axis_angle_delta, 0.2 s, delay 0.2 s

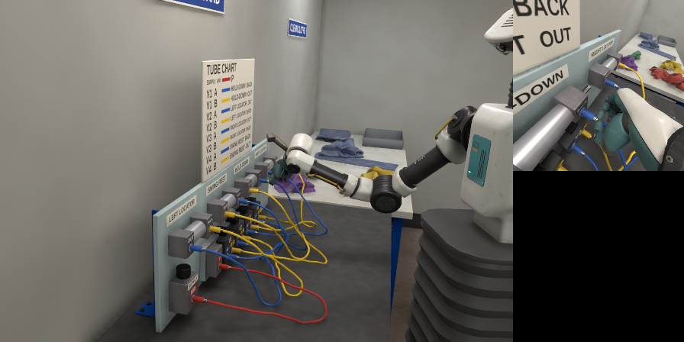R 536 -532 1033, 46 -4 -89, -9 -100 0, 0, tips 17 38 106, 19 52 108, 7 45 62, -10 43 56, -22 42 51. Base. Camera 597 1033 1510, -1 -96 -26, -100 0 3

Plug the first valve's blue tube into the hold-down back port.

position: -0.1 0.2 0.1; rotation: 0.65 0.74 -0.15 0.4; gripper: 0.0; thumb: 0.5 2.5 -1.8; index: 0.6 -2.2 -2.0; middle: 0.0 0.0 0.0; ring: 0.0 0.1 -0.1; little: 0.0 0.0 0.0
base: 0.0 0.0 0.0
